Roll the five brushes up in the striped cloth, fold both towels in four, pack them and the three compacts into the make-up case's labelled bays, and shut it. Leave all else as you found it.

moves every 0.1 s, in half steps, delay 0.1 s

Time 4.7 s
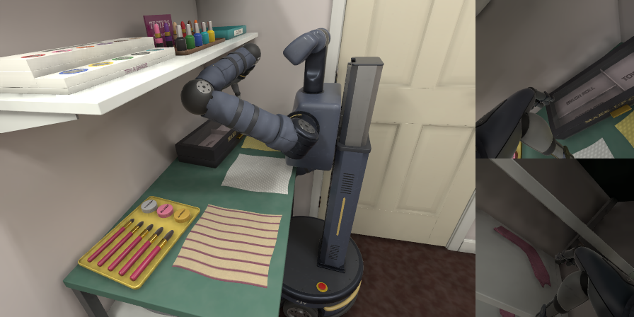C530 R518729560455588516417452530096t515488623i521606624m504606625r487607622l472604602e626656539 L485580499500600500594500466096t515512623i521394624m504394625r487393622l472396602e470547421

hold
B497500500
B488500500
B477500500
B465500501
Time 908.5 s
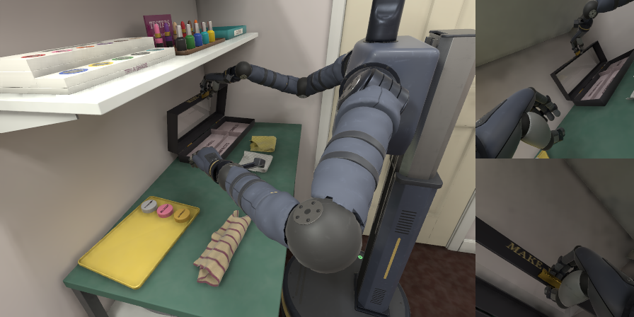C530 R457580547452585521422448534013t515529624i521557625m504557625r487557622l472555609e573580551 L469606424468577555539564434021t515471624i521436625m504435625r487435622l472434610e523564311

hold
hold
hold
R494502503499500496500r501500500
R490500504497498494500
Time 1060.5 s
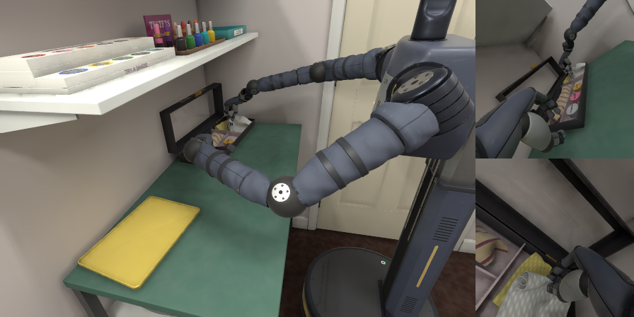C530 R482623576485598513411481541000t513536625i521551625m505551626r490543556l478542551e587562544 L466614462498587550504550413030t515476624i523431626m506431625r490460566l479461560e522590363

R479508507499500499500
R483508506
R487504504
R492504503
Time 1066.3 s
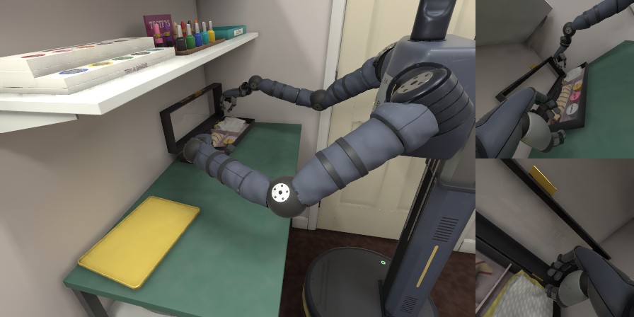C530 R478609576469593522415463537015t515532624i524561625m506561625r490540566l478540560e587589529 L466614462498587550504550413030t515476624i523431626m506431625r490460566l479461560e522590363

R491472480499498504500t500491500i500510500m500510500
R487458470499498507500
R484452465500498508500
R480446461499496510500
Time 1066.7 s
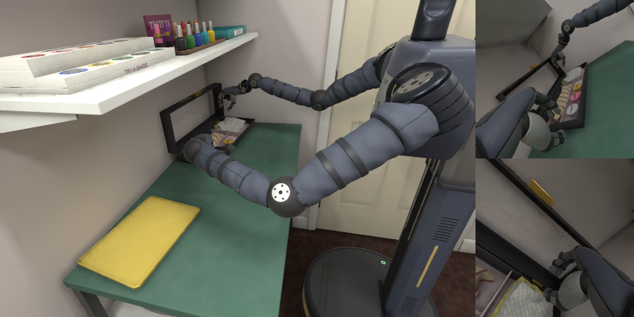C530 R476604572466592521415461536031t515524624i524570625m506570625r490540566l478540560e587590529 L466614462498587550504550413030t515476624i523431626m506431625r490460566l479461560e522590363

R479446459499496510500
R479448459500498508500
R476450459501498510500
R474452461501498510500
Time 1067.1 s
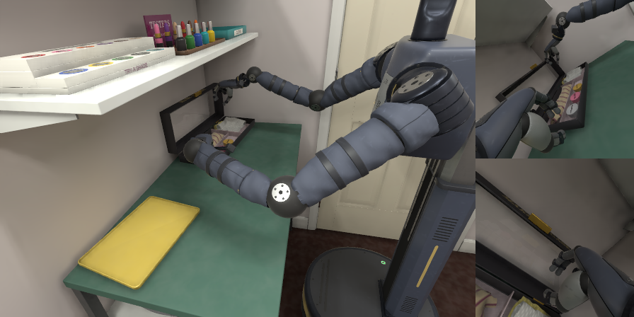C530 R472593564459589520418455534033t515523624i524571625m506571625r490540566l478540560e584589527 L466614462498587550504550413030t515476624i523431626m506431625r490460566l479461560e522590363

R472452461503498508500
R469452461501498510500
R467454462501498510500
R469458466503500508500
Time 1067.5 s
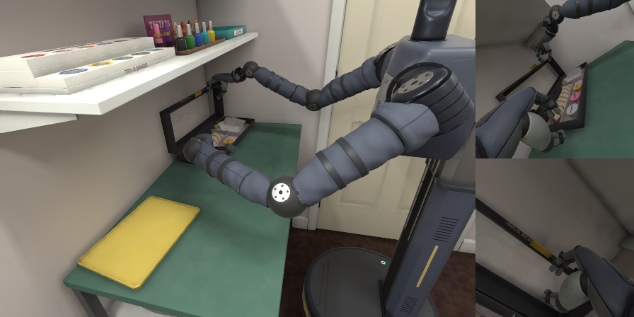C530 R465582555453586520421449533033t515523624i524571625m506571625r490540566l478540560e579587524 L466614462498587550503550413030t515476624i523431626m506431625r490460566l479461560e522590363

R472466469503500508500
R479474476501500507500
R484484485501500504500
R493492493
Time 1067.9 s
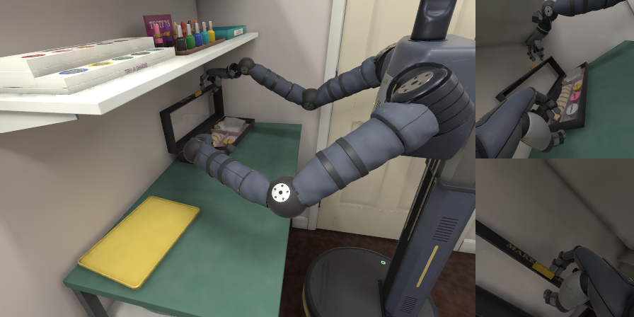C530 R459575549448583521424444532033t515523624i524571625m506571625r490540566l478540560e574585520 L466614461498587550504550413030t515476624i523431626m506431625r490460566l479461560e522590363

R497496497
hold
hold
R492500503t500504500i500497500m500496500
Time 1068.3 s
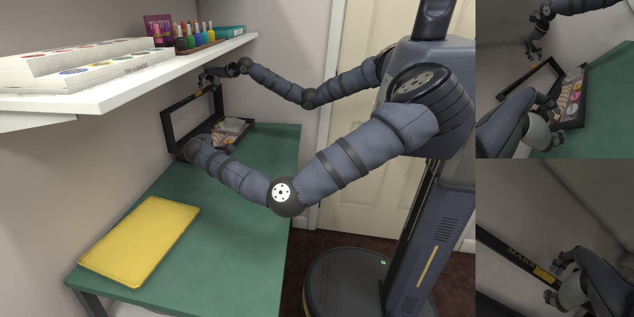C530 R458574548447582522424443531033t515523624i524571625m506571625r490540566l478540560e573584519 L466614462498587550503550413030t515476624i523431626m506431625r490460566l479461560e522590363

R483500506t501503500i500499500m500499500
R473500507499500499500t501511498i500495499m500495499r500501498l501500498
R469502509499500496500t500501500i500499500m500499500r500501500l501500500
R470500510497500494500t501509498i500495499m500495499r500500499l501500499
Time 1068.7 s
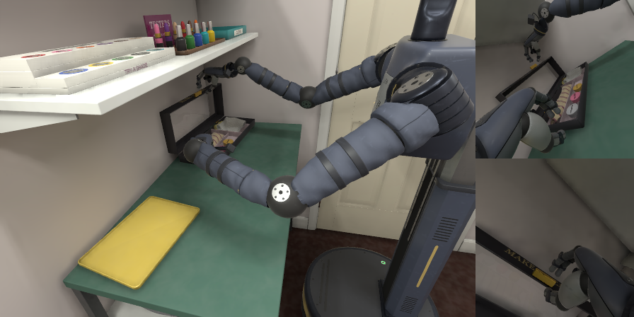C530 R455574549448583522424443531027t515527624i524569625m506569625r490540566l478540559e570581519 L466614462498587550504550413030t515476624i523431626m506431625r490460566l479461560e522590363

R476502507497500492500t499496501i500500501m500500501r500500501l500499501
R482504504497500492500t500503500i500499500m500498500
R486508503496500490500t499495502i500501501m500502501r500500501
R490516501494500489500t500497501
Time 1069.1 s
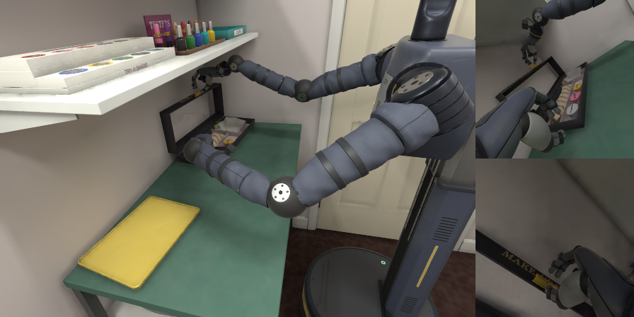C530 R449575551453586519420449533021t515530624i524567625m506566625r490540566l479539559e564572517 L466614462498587550504550413030t515476624i523431626m506431625r490460566l479461560e522590363

R493520501494500489500
R496520501496500490500
R499514501499500493500
hold
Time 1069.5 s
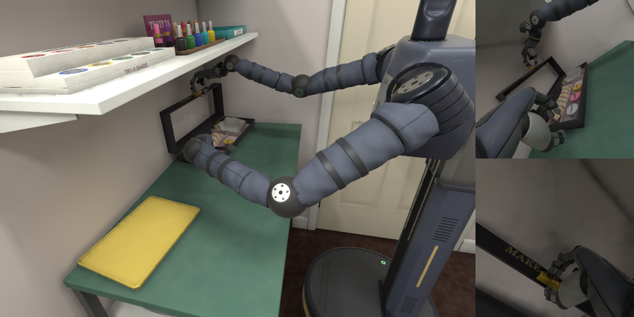C530 R448579551460590516417456534025t515527625i524567626m506567625r490540566l479539560e562569516 L466614461498587550504550413030t515476624i523431626m506431625r490460566l479461560e522590363

R501502499
hold
hold
R501500501t500505500i500495500m500496500
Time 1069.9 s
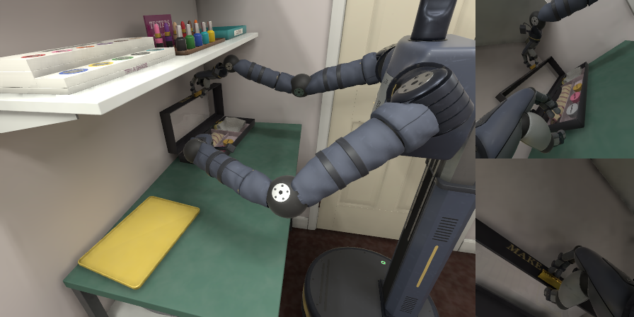C530 R448579551461591516416457534025t515527625i524567626m506567625r490540566l479539559e562568516 L466614461498587550504550413030t515476624i523431626m506431625r490460566l479461560e522590363

R503502500m500495500
R507502499t500502500i500498500m500498500
R511502497500500503500t500507498i500497499m500497499r500500499l500501499
R517502494503500506500t501513496i499494498m500495498r500500497l501501498
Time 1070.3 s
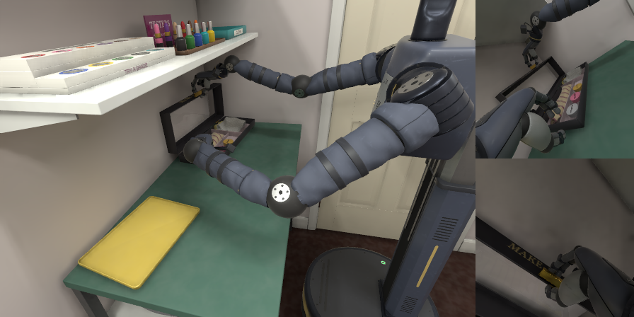C530 R449580550460590516416457534018t515530625i524563626m506564625r490540566l479539559e562570516 L466614461498587550504550413030t515476624i523431626m506431625r490460566l479461560e522590363

R523502491503500508500t501514496i499492498m500493498l501500497
R527502490504500510500i499494498m500495498r500500497l501500497
R531502489504500510500t500505499i499496499m500497499r500500497e535546513
R532504487504500513500t500503499i500497499m500498499r500500497l501500498e538548513
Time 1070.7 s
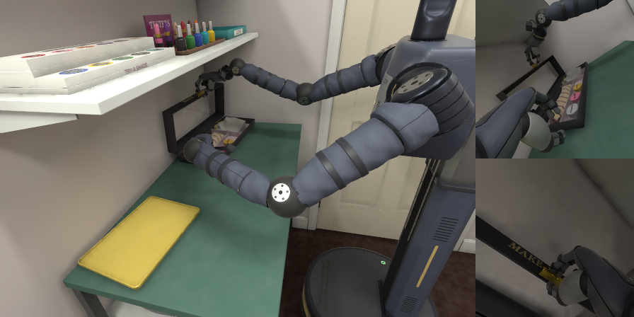C530 R454580548454587519420450533009t515537623i523561625m506561625r490540562l479539556e569580518 L466614461498587550504550413030t515476624i523431626m506431625r490460566l479461560e522590363

R534506486504500513500t500502500i500498500r500500497l500500498
R535508487506500514500t500501500i500499500m500499500r500500497l500500498
R535508487506500514500t500499500m500501500r500501498l500501499
R534510486507500516500t500499500r500502500l500501500
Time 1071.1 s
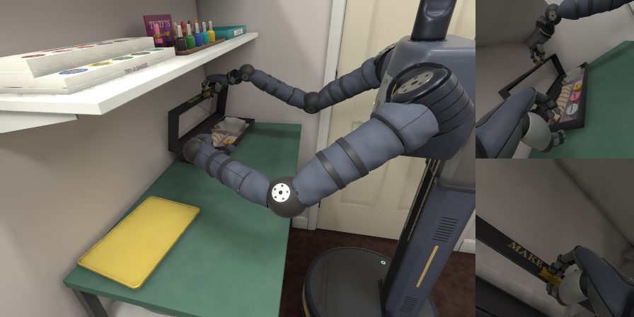C530 R460581546446582522425442531010t515536624i524561625m506561625r490540559l479539554e576589519 L466614462498587550503550413030t515476624i523431626m506431625r490460566l479461560e522590363

R532510487506500517500t500499500i500500499r500501502l500501501
R532510487506500517500i500499500m500499500l500500502
R531512489507500516500r500500503l500499502
R527512490506500514500t500502500i500498500m500498500
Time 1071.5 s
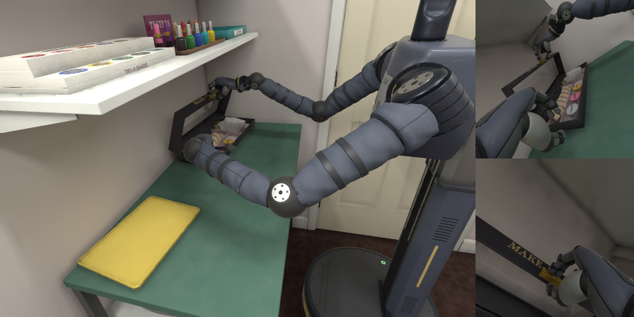C530 R467583543437573526432432528012t515534624i524561625m506562625r490541561l479540555e585598518 L466614462498587550503550413030t515476624i523431626m506431625r490460566l479461560e522590363

R521510490504500513500t500501500i500499500m500499500r499500501
R511506494
hold
R500500500501500501500l501500501
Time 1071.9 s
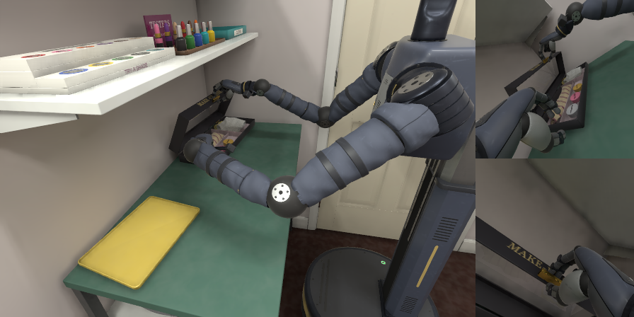C530 R471584542432568528437427526010t515535624i524560625m506561625r490541562l478539556e591604515 L466614462498587550503550413030t515476624i523431626m506431625r490460566l479461560e522590363

Rt500499500r500500501
Rm500501500
Rl500500501
R504500499t500501500m500500501l499500500
R510502496501500501500t501500500i500501500m500501500r500500499l500500499
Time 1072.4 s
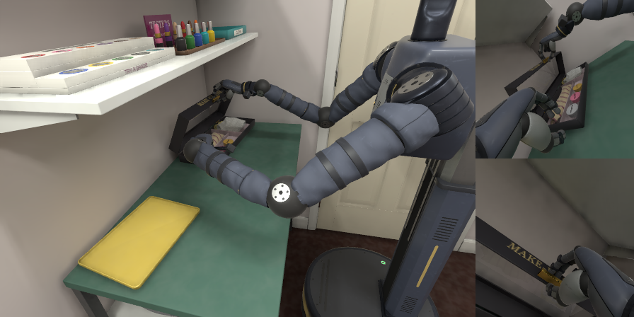C530 R471584542432567528438426526012t515534624i524560625m506561625r490541563l479539557e591605515 L466614462498587550503550413030t515476624i523431626m506431625r490460566l479461560e522590363

R514504494503500506500t500498500i500503500m500502500l500500499
R516508493501500507500t500493500i500508500m500506499r500499500l501500500
R518510493503500506500t500484500i500515500m500515500r500500502l501500502
R518512493503500506500t500477500i500521500m500521500
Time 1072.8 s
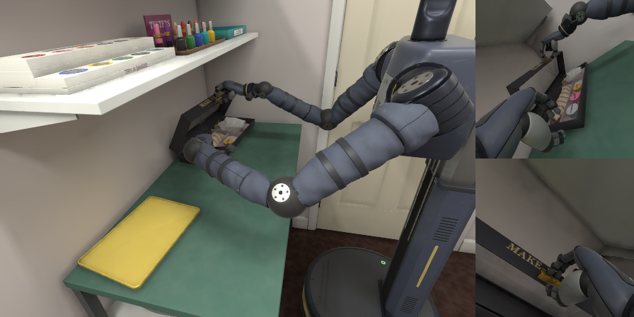C530 R473585541430565529440424525016t515532624i524563625m506564625r490541562l478539556e594607513 L466614461498587550503550413030t515476624i523431626m506431625r490460566l479461560e522590363

R521512493503500508500t500473501i500525500m500526501r500500502
R521514490503500508500t500478500i500521500m500520500r500500502l500500501
R521518490503500508500t500486500l500500501
R523520491504500507500t500493500r500500501
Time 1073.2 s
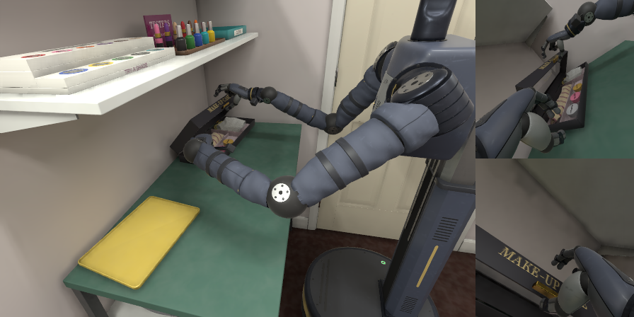C530 R477588539426560530444420523071t515504625i524590626m506591626r490541565l479539558e599612510 L466614462498587550504550413030t515476624i523431626m506431625r490460566l479461560e522590363

R521520493t500497500
R518520493
R518522493
R518524493499500501500t500501500
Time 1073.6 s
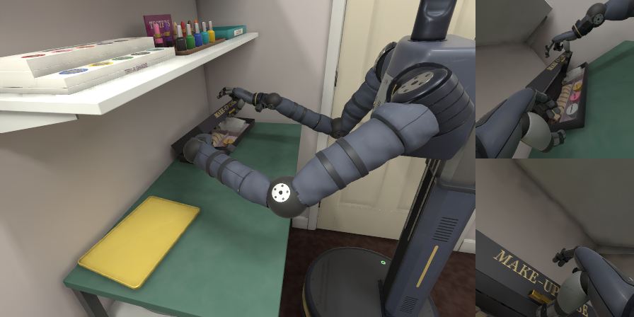C530 R482593537425558531447418522084t515496624i524595626m506595625r490541566l478539559e605616506 L466614462498587550503550413030t515476624i523431626m506431625r490460566l479461560e522590363

R516524493
R514526494t500502500
R513526493
R513528496
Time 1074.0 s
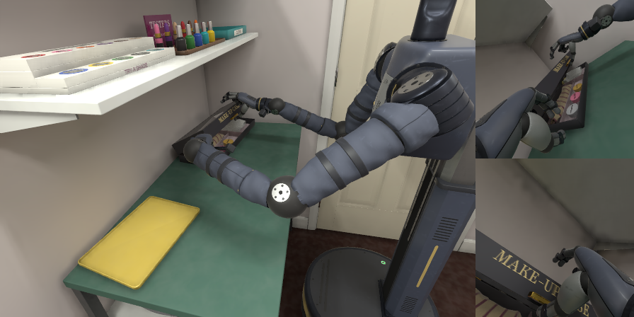C530 R485597536424557531447418522083t515497624i524595626m506595625r490541566l478539559e609618503 L466614462498587550503550413030t515476624i523431626m506431625r490460566l479461560e522590363

R513526496t500502500
R510528496
R507526496
R507526496t500501501
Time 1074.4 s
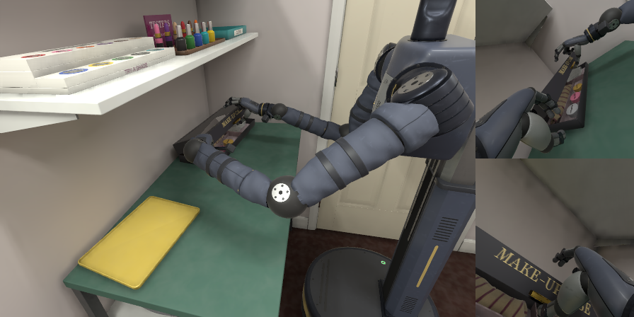C530 R488603535424557531447418522082t515498624i524595626m506595625r490541566l478539559e612620500 L466614462498587550503550413030t515476624i523431626m506431625r490460566l479461560e522590363

R506524497
R504522499
R503522500
R503522500
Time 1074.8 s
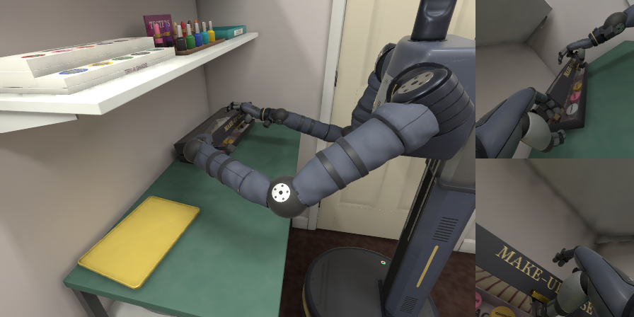C530 R489608534424557531447418522082t515498625i524595626m506595625r490541566l478539559e614621497 L466614462498587550503550413030t515476624i523431626m506431625r490460566l479461560e522590363

R503522500
R503518497
R501512499
Rt501502500
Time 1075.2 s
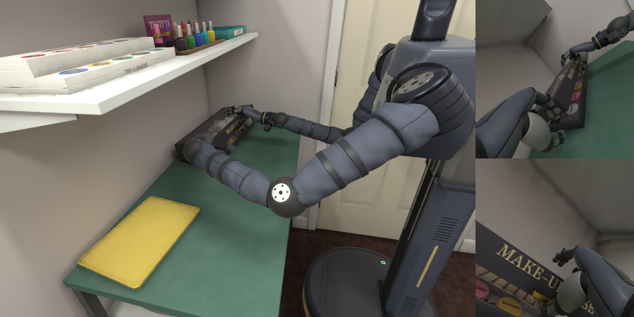C530 R490613534424557531447418522082t515498625i524595626m506595625r490541566l478539559e615622495 L466614462498587550504550413030t515476624i523431626m506431625r490460566l479461560e522590363

hold
hold
R501506499
R501514499t500501500
R501518499
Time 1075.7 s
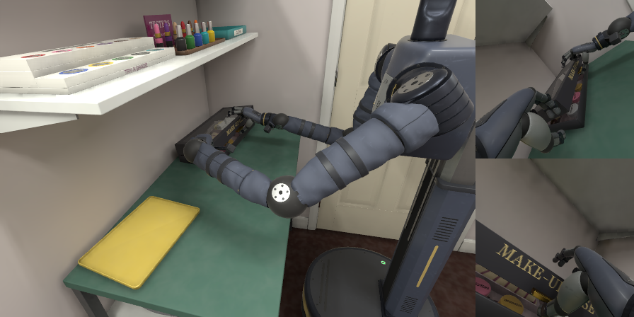C530 R490614534424557531447418522081t515499625i524595626m506595625r490541566l478539559e615622494 L466614462498587550504550413030t515476624i523431626m506431625r490460566l479461560e522590363

R501514499
R503514500
R501514501t500501500
R500512500
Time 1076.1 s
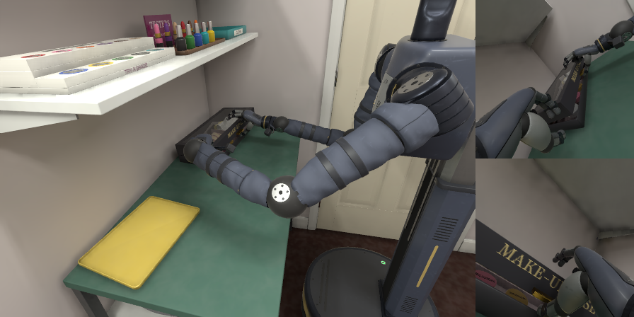C530 R490618534424557531447418522082t515498624i524595626m506595625r490541566l478539559e615623492 L466614462498587550504550413030t515476624i523431626m506431625r490460566l479461560e522590363

R501510499
R501510499
R500508500
R500506500
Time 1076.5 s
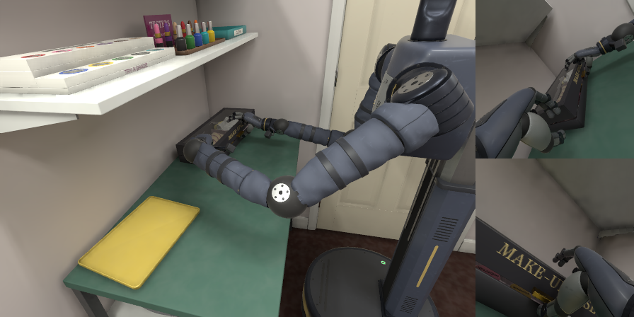C530 R490620534424557531447418522082t515498624i524595626m506595625r490541566l478539559e615623491 L466614462498587550504550413030t515476624i523431626m506431625r490460566l479461560e522590363

R500506500
R500506500
R500504500
R500504500
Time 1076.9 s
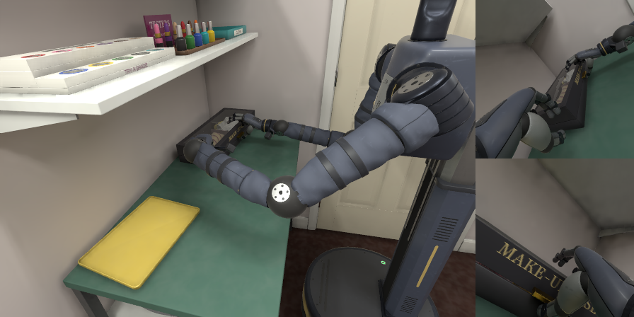C530 R490621534424557531447418522082t515498624i524595626m506595625r490541566l478539559e615623491 L466614462498587550504550413030t515476624i523431626m506431625r490460566l479461560e522590363

R501504499
R503504500
R501504501t500499500
Rt500499500
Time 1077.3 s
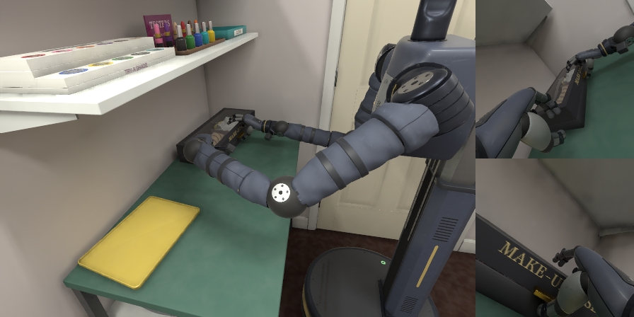C530 R490622533424557531447418522081t515499624i524595626m506595625r490541566l478539559e615623490 L466614461498587550504550413030t515476624i523431626m506431625r490460566l479461560e522590363

R500502500
hold
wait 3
R508498497t500492499i500508499m500509500 L503494494t500508500i500491500m500492500
R518498493t500490499i500509499m500511500 L506488489500498500500t500517500i500483500m500483500
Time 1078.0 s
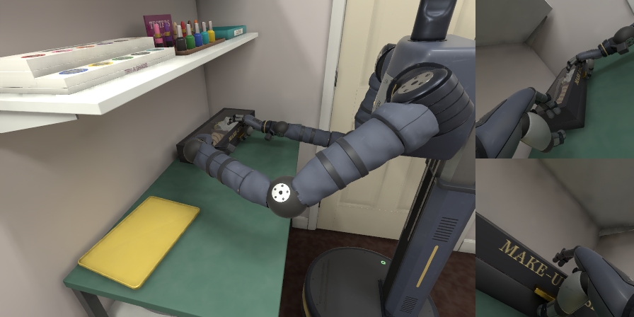C530 R490623534424557531447418522082t515498624i524595626m506595625r490541566l478539559e615623490 L466614462498587550504550413030t515476624i523431626m506431625r490460566l479461560e522590363

R528498489i500508499m500510500 L508484483500496500500t500524500i500476500m500476500
R532496487i500504499 L513480479500494500500t501523501i500474500m500474500
R531494489 L515478479501492501500t500522498i500479498m500478500
R530490490500500497500 L515478479501492501500
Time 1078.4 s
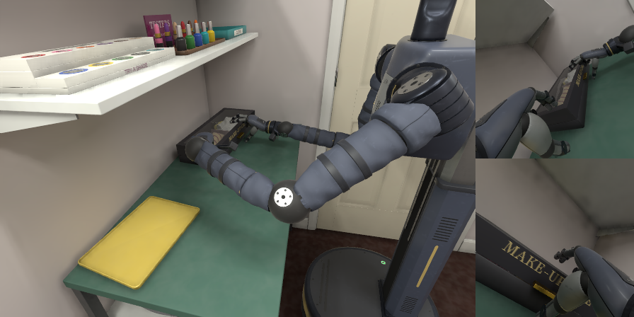C530 R496622531424557531447418522096t515488623i524605624m507606625r490541566l478539559e621624489 L467611458497587550506550414077t515499625i524406626m506407626r490460566l479461560e523590358

R528482491 L517478480503490500500t500507498
R528474494499500496500 L520480480503488500500
R525470494497500494500 L521480482503488500500
R524468496497500494500e524492532 L523480480504488501500
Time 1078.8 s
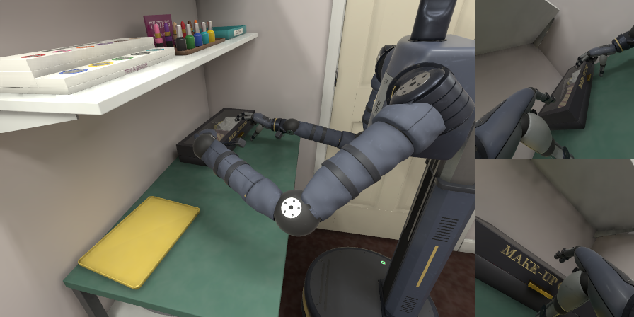C530 R502619530425559531445419523096t515488623i524606624m507606625r490541566l478539559e627624490 L471606454492586551512551415096t515512623i523398626m506394625r490460566l479461560e525590349

R523468497497500494500 L523482480504488501500
R525470497499500496500 L521482479503488500500
R524472496499500496500 L520482480503490500500
R523470497497500494500 L521482479503490500500
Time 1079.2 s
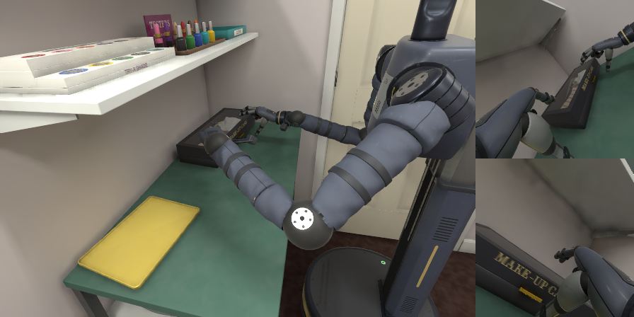C530 R508612529428563530442422524096t515488623i524606624m507606625r490541566l478539559e633622497 L476602449486584552520554418096t515512623i523398626m506394625r490460566l479461560e529589339

R521468498497500494500 L523482480503490500500
R523470500497500494500 L523482480503490500500
R523470500499500493500 L523482480503492500500
R523470500497500492500 L523484480504492501500
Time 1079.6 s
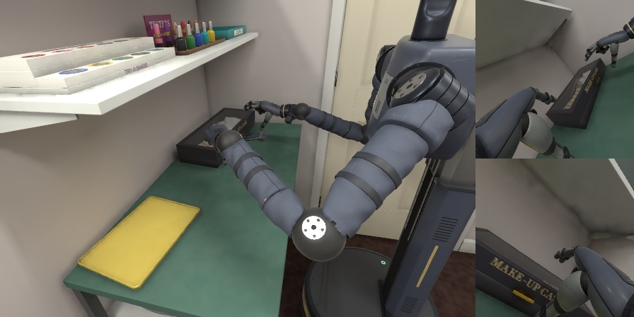C530 R512606528430566529439425525096t515488623i524606624m507606625r490541566l478539559e635621501 L480598445483583553525555421096t515512623i523398626m506394625r490460566l479461560e532589333

R520470500497500494500 L520486480501492501500
R516474501497500494500 L518488484501492501500
R511482500 L514492489
R508488500500500497500 L508494491503496500500
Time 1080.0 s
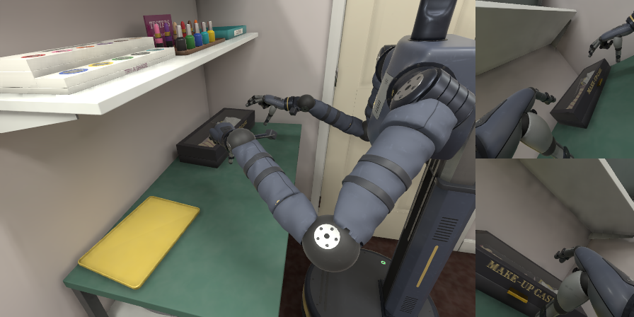C530 R516600528434570527436428527096t515488623i524606624m507606625r490541566l478539559e637619507 L484595441479582553530557423096t515512623i523398626m506394625r490460566l479461560e535588328

R504494501500500497500 L504496496500498500500
hold
R500498500
hold
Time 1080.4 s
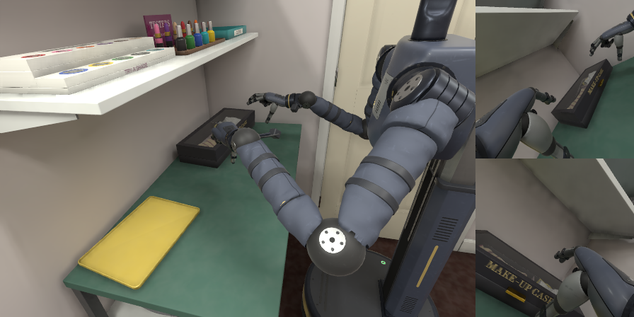C530 R518599528435571527434430527096t515488623i524606624m507606625r490541566l478539559e637618508 L485594440478582553531557424096t515512623i523398626m506394625r490460566l479461560e536588327

hold
hold
hold
hold
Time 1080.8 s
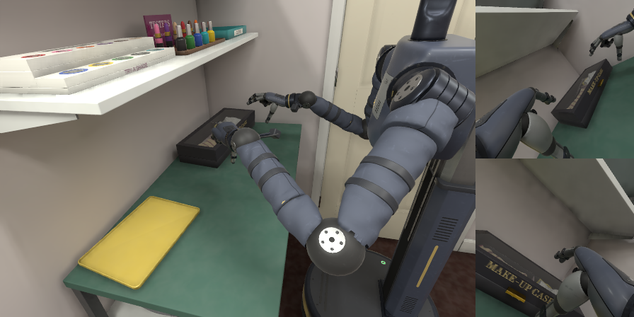C530 R518599528435571527434430527096t515488623i524606624m507606625r490541566l478539559e637618508 L485594440478582553531557424096t515512623i523398626m506394625r490460566l479461560e536588327

hold
hold
hold
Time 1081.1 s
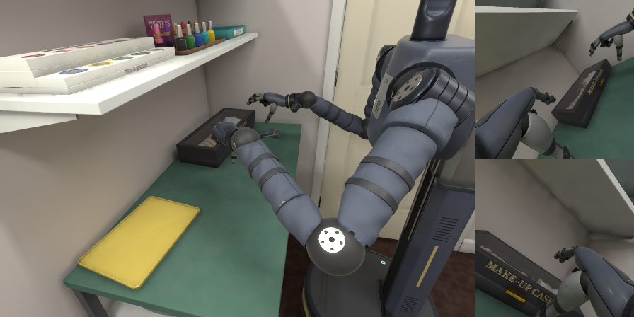C530 R518599528435571527434430527096t515488623i524606624m507606625r490541566l478539559e637618508 L485594440478582553531557424096t515512623i523398626m506394625r490460566l479461560e536588327

hold
hold
hold
hold
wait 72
done
